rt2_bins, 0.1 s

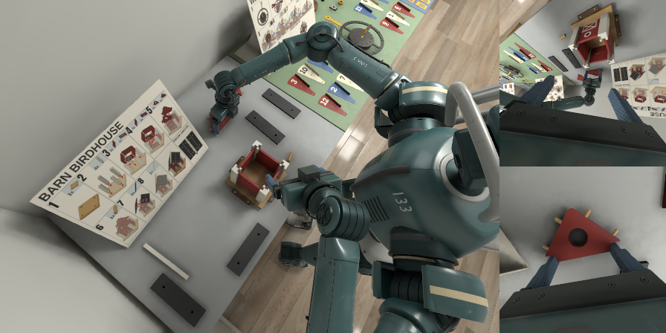R 566 -241 21, 0 0 -100, -37 -93 0, 96. L 336 30 304, 25 -58 -78, 90 44 -4, 102. Base. Camera 443 249 819, -1 -38 -92, -97 -21 10

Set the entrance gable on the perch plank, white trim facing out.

0 126 130 139 130 129 134 57 130 129 125 124 138 136 101 128 128 128
